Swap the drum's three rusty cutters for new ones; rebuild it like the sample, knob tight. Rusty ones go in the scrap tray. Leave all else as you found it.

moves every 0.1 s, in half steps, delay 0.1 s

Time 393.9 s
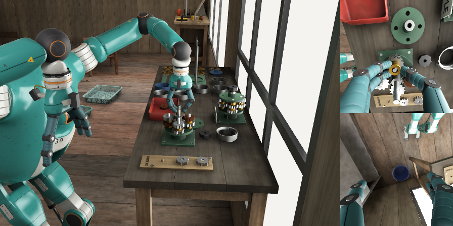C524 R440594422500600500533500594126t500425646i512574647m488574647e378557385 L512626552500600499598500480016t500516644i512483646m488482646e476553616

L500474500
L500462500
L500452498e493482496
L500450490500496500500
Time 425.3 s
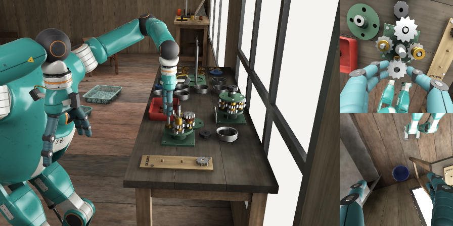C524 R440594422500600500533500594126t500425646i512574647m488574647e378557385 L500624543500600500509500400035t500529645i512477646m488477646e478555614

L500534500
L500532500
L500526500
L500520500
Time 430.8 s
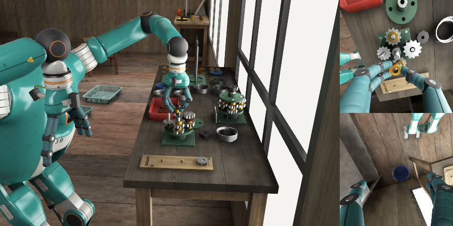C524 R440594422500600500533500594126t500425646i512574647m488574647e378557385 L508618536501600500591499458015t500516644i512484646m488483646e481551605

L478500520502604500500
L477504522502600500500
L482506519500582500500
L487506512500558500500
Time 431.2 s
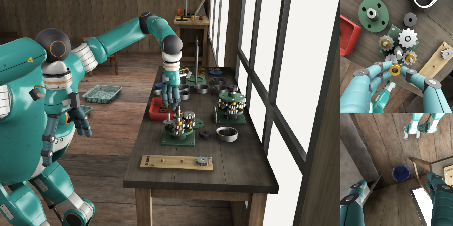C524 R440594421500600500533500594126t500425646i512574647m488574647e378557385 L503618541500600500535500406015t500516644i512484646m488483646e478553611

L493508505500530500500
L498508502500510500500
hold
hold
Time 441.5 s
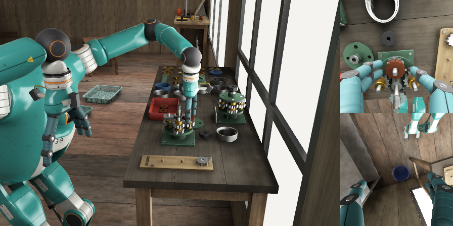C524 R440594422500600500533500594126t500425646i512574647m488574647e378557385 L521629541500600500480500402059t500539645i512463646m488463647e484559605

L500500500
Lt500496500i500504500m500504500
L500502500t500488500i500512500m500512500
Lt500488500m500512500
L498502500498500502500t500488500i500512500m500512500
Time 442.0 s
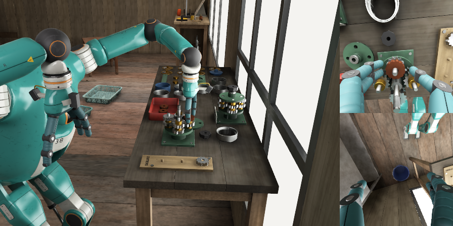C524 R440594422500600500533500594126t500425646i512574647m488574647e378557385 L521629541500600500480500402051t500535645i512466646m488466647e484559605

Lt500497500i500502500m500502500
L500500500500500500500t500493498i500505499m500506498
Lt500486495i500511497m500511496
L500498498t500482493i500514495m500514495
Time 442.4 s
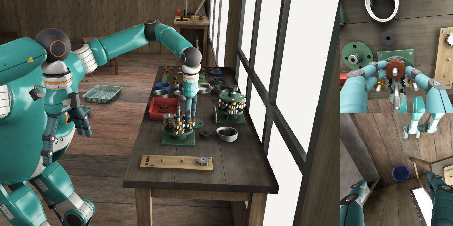C524 R440594422500600500533500594126t500425646i512574647m488574647e378557385 L521629541500600500480500402037t500527646i512473647m488473647e484559605

L500488500t500483494i500514496
L500472500t500481494i500516496m500516496
L500454500
L500440500
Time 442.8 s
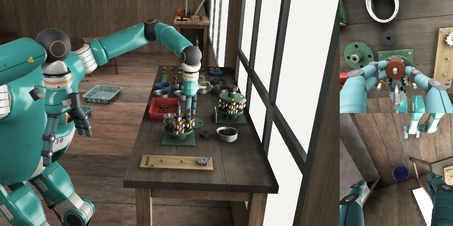C524 R440594422500600500533500594126t500425646i512574647m488574647e378557385 L521627541500600500480500402035t500526645i512474646m488474646e484558605

L496434507500506500500
L490440520500516500500
L481456537500530500500
L471476555500546500500e468494551
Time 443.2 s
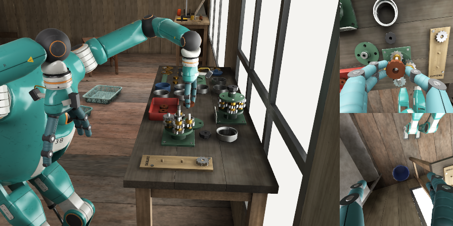C524 R440594421500600500533500594126t500425646i512574647m488574647e378557385 L520614543500600500475500403034t500526645i512474646m488474646e481554607

L460496578500562500500e454502570
L451514594502576500500
L447532602502582500500
L447542602500582502500
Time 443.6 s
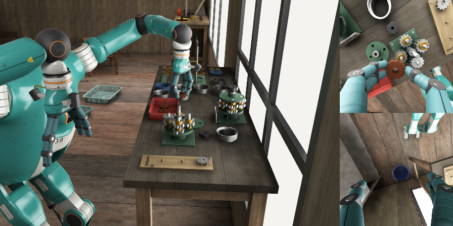C524 R440594421500600500533500594126t500425646i512574647m488574647e378556385 L511612559500600500435500424034t500526645i512474646m488474646e471555622

L447552602500582502500
L448558598500580500500
L455562583502570500500
L467560563502554500500
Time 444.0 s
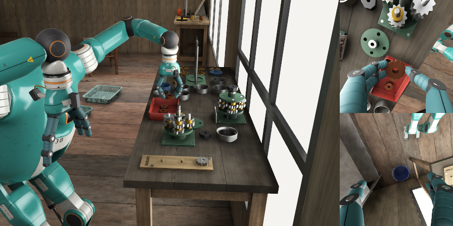C524 R440594422500600500533500594126t500425646i512574647m488574647e378556385 L500623581500600499403500476034t500526645i512474646m488474646e453561640

L477556542500536500500
L487548526500522500500e479514512
L493536513500512500500e495510503
L500522502500504500500
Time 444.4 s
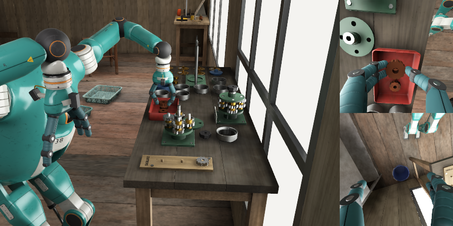C524 R440594421500600500533500594126t500425646i512574647m488574647e378557385 L494636592500600500400500505034t500526645i512474646m488474646e443563645

L500512500
hold
hold
L497514493
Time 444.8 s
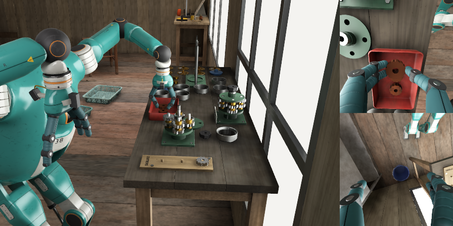C524 R440594421500600500533500594126t500425646i512574647m488574647e378557385 L494639592500600500400500507034t500526645i512474646m488474646e444563645

L496532487
L500540490502500500500
L501538496
L500530500
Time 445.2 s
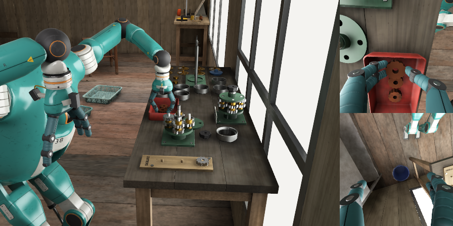C524 R440594422500600500533500594126t500425646i512574647m488574647e378557385 L494645590500600500400500507034t500526645i512474646m488474646e447563643

L500520502
L500508500
L500502500
hold
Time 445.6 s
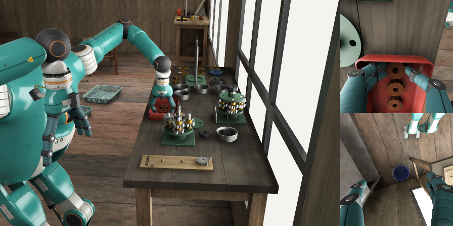C524 R440594422500600500533500594126t500425646i512574647m488574647e378557385 L494650590500600500400500507034t500526645i512474646m488474646e449564643

hold
Lt500486496i500512497m500511497
L500498500500498500500t500495499i500504499m500504499
Lt500501500i500499500m500499500
Lt500502500i500498500m500498500
L500498500t500503500i500497500m500497500
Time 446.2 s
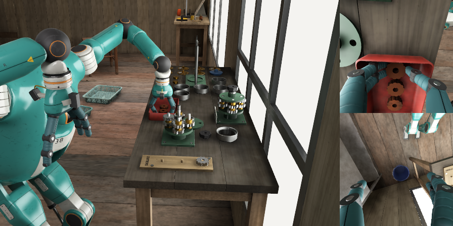C524 R440594422500600500533500594126t500425646i512574647m488574647e378557385 L494650590500600500400500506037t500527645i512473647m488474647e449564643

L500496500t500503500i500496500m500496500
L500482500t500511500i500489500m500489500
L500468500
L500454500i500493500
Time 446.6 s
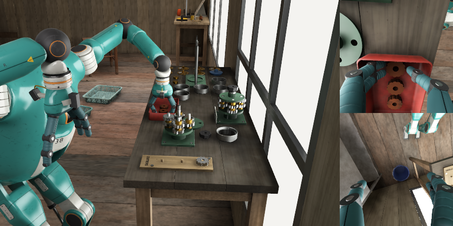C524 R440594422500600500533500594126t500425646i512574647m488574647e378557385 L494648590500600500400500506047t500532646i512468647m488468647e448563643

L500446498
L505442487500494502500
L511442474500488500500
L520444449500476500500
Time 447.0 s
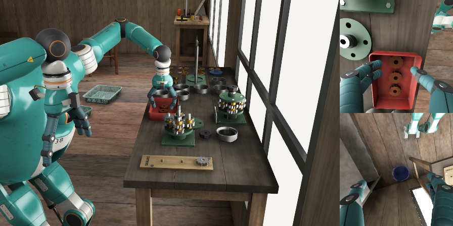C524 R440594422500600500533500594126t500425646i512574647m488574647e378557385 L494637589500600500400500505061t500540645i512461647m488462647e446563644

L529446424500466500500
L535448405500456500500
L539452394500450500500
L542458390500448500500e583474420
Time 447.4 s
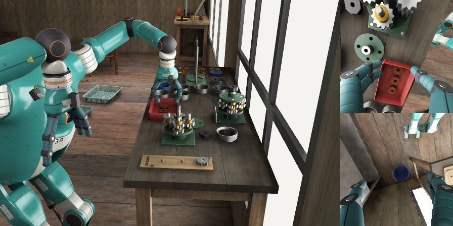C524 R440594422500600500533500594126t500425646i512574647m488574647e378557385 L500624574500600500402500480061t500540645i512461647m488461647e459560636

L542466390500448500500e575468411
L542472388500448500500e569476406
L540480390498450500500e562486404
L540488392498450498500e552486400
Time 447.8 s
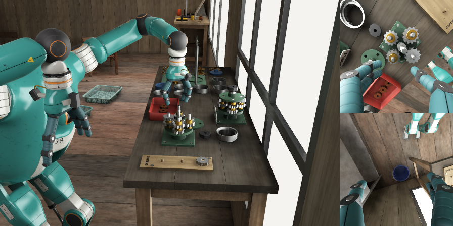C524 R440594421500600500533500594126t500425646i512574647m488574647e378557385 L509616550499600501417500444061t500540645i512461647m488461647e476555616

L542496390500448498500
L542506390500448500500
L542518390498448500500
L540530392498448498500
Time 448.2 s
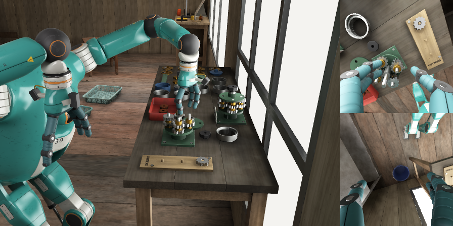C524 R440594421500600500534500594126t500425646i512574647m488574647e378557385 L518615525499600501445500417061t500540645i512461647m488461647e487553592

L539540394500450498500
L538552401500454498500
L531564416500460498500e505538403
L521570443498472498500e503540431
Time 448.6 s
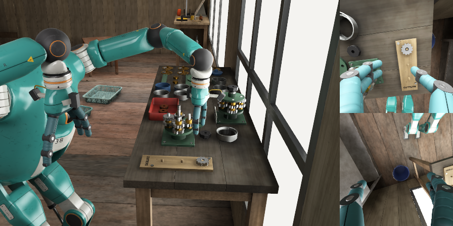C524 R440594421500600500533500594126t500425646i512574647m488574647e378557385 L527624502499600501479501402061t500540645i512461647m488461647e491559567

L514570468498484498500e504540460
L507562485e504532480
L501552496
L500532500
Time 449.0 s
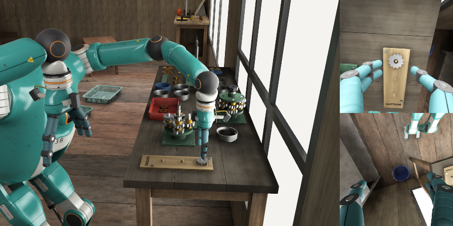C524 R440594422500600500533500594126t500425646i512574647m488574647e378557385 L530639493499600501494500400061t500540645i512461647m488461647e492568556

L500516500500500500500
hold
hold
hold
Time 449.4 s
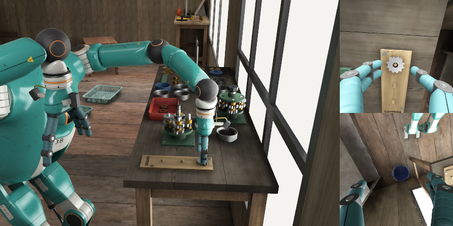C524 R440594421500600500533500594126t500425646i512574647m488574647e378557385 L530643493500600500494500400061t500540645i512461647m488461647e492570555

L500514500t500495500i500505500m500505500
L498528500
L498530500t500495500i500505500m500505500
L498522500t500495500i500505500m500505500
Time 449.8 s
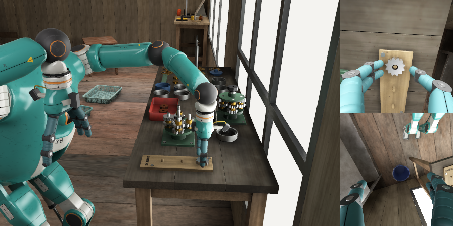C524 R440594421500600500534500594126t500425646i512574647m488574647e378557385 L530647493500600500494500400054t500536645i512465647m488465647e493572555

L500512500t500495500i500505500m500505500
Lt500495500i500505500m500505500
Lt500501500i500505500m500505500
Lt500501500i500505500m500505500
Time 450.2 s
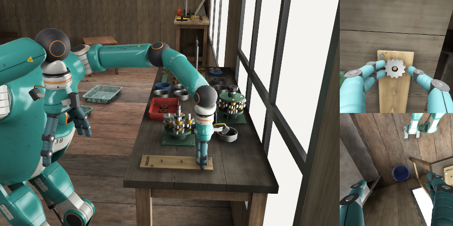C524 R440594422500600500534500594126t500425646i512574647m488574647e378557385 L530648492500600500494500400046t500533646i512469647m488470647e493573555

Li500505500m500505500
Li500505500m500505500
Li500505500m500505500
L500506500498500500500i500505500m500505500
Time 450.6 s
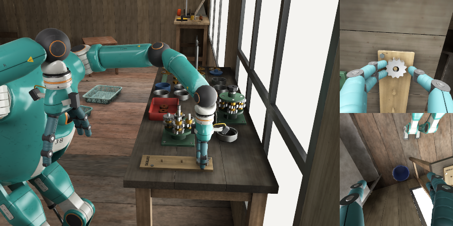C524 R440594422500600500533500594126t500425646i512574647m488574647e378557385 L530648493500600501494501400044t500534646i512473647m488474647e493573555

Li500505500m500505500
Li500505500m500501500
Lt500499500i500501500
Lt500492498i500506498m500506498
Lt500484496i500511497m500511497
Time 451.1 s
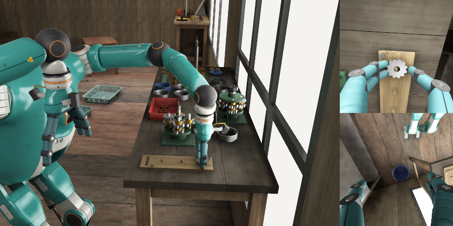C524 R440594422500600500533500594126t500425646i512574647m488574647e378557385 L530648493500600500494500400042t500534646i512474647m488475647e493573555

L498502500t500480494i500516495m500516495
L498494500t500483495
L498478500t500483495i500516496m500515496
L500458500t500485496i500514496m500513496
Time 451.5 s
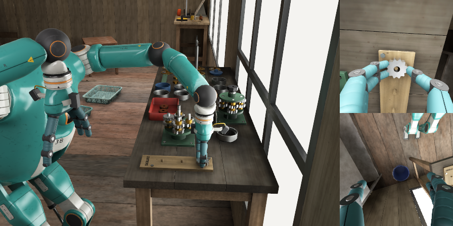C524 R440594421500600500533500594126t500425646i512574647m488574647e378557385 L530648493500600500494500400035t500529645i512476646m488478646e493572556

L500442498t500482495i500515496m500515496
L499434504m500514496
L495428524500502500500
L490428549500504500500
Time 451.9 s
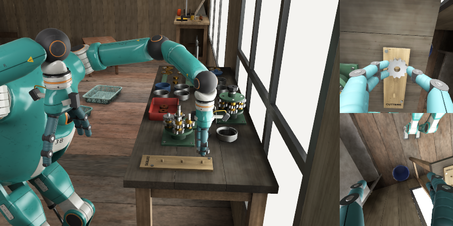C524 R440594421500600500534500594126t500425646i512574647m488574647e378557385 L529635494500600500494500400034t500529645i512477646m488478646e492567557

L487432577500506500500
L483440599500508500500e489452600
L479456608502510502500
L479470608502510502500
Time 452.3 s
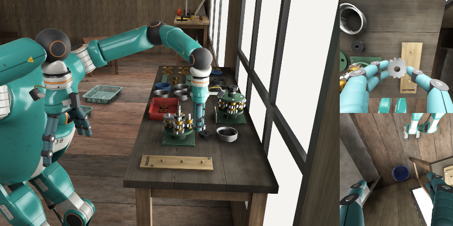C524 R440594422500600500533500594126t500425646i512574647m488574647e378557385 L526621512501600499488500401034t500529645i512477646m488478646e491556575

L481484608500508500500
L482494604500508500500
L483502584502508502500
L488506561502506502500
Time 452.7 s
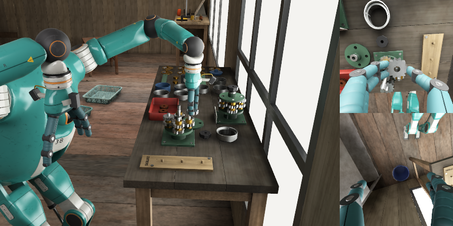C524 R440594422500600500533500594126t500425646i512574647m488574647e378557385 L522618535501600499482499402034t500529645i512477646m488478646e485554598

L494508529
L498508510
L500506500
hold
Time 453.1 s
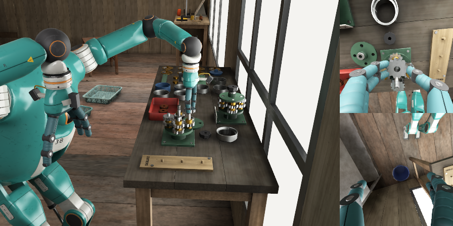C524 R440594421500600500534500594126t500425646i512574647m488574647e378557385 L521620541500600500480500402034t500529645i512477646m488478646e483555605

hold
hold
L497504504
L496512507e497498506
L499522506e499502504
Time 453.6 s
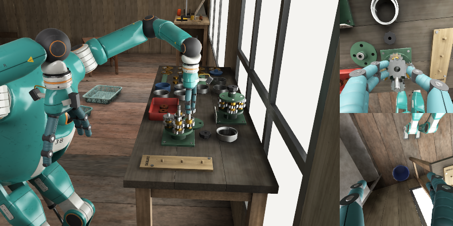C524 R440594421500600500533500594126t500425646i512574647m488574647e378557385 L520621541500600500480500402034t500529645i512477646m488478646e483555605

L500526502e502504498
L500524500
L500516498
L498516500
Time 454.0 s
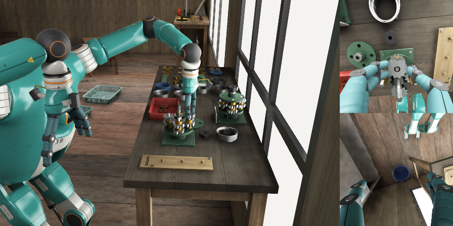C524 R440594421500600500533500594126t500425646i512574647m488574647e378557385 L520626542500600500480500402034t500529645i512477646m488478646e483556606

L500516500
L500510500
hold
L500500500500500498500
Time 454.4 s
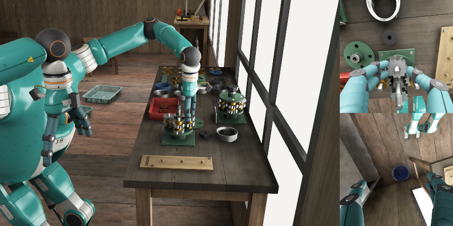C524 R440594422500600500533500594126t500425646i512574647m488574647e378557385 L520629542500600500480500402034t500529645i512477646m488478646e483557605

hold
L500498500
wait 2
Lt500491498i500508498m500507498
Lt500499500i500501500m500501500
Lt500501500i500498500m500498500
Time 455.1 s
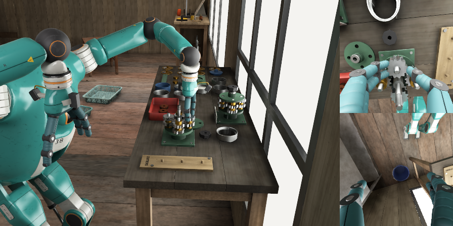C524 R440594422500600500533500594126t500425646i512574647m488574647e378557385 L520629542500600500480500402035t500529645i512477646m488478646e483557606

Lt500502500i500497500m500497500
L500498500t500503500i500496500m500496500
L500496500t500508500i500490500m500489500
L500486500t500514500i500484500m500483500
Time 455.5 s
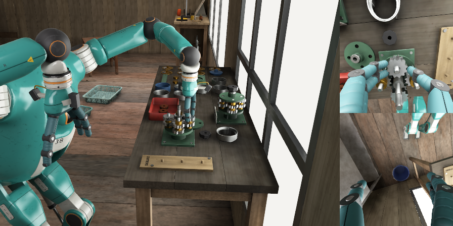C524 R440594422500600500533500594126t500425646i512574647m488574647e378557385 L520629542501600500480500402041t500532645i512474647m488475646e483557606

L500476500t500510500
L500468500t500505500
L501464504500496500500m500496500
L504464521500482502500
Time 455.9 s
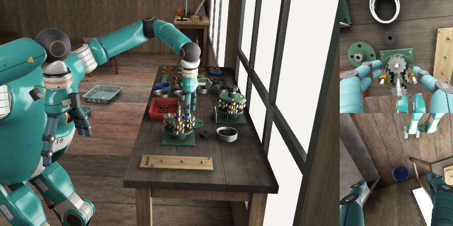C524 R440594422500600500533500594126t500425646i512574647m488574647e378557385 L520624542501600500480500402067t500544645i512459647m488460647e482555606

L507470546500466502500
L512482574500446500500
L514494594500428500500
L516512603500422500500e463506556
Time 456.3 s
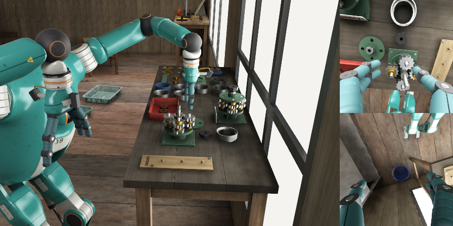C524 R440594421500600500533500594126t500425646i512574647m488574647e378557385 L522618551500600500506500400068t500544645i512458647m488458647e478554612

L517532601502424500500e466512550
L513556580500438500500e476518538
L509578557500456500500
L504584529502476498500
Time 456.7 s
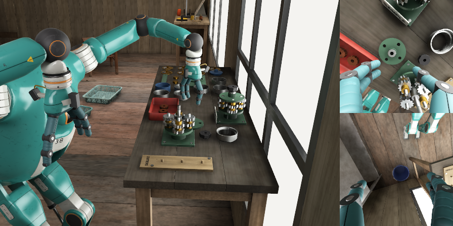C524 R440594422500600500534500594126t500425646i512574647m488574647e378557385 L525624572500600499557500418068t500544645i512458647m488458647e471557623

L502576509
L500548500
L500520500
L500506500
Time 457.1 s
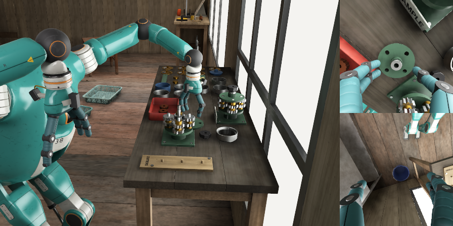C524 R440594421500600500534500594126t500425646i512574647m488574647e378557385 L526640576500600501565500424068t500544645i512458647m488458647e472561624

hold
hold
hold
L501512496t500491500i500508500m500508500
